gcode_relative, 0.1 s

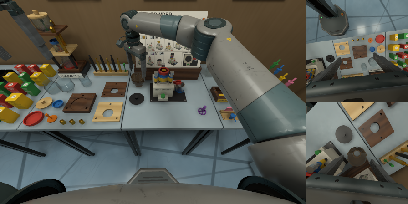R 702 88 120, 0 0 -100, 71 70 0, 108. L 479 408 351, 0 0 -100, 0 100 0, 128. Base. Camera 131 2 544, 61 -1 -79, -1 -100 0

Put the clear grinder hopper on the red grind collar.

T1 G91 G1 X-0.7 Y0.2 Z-7.2
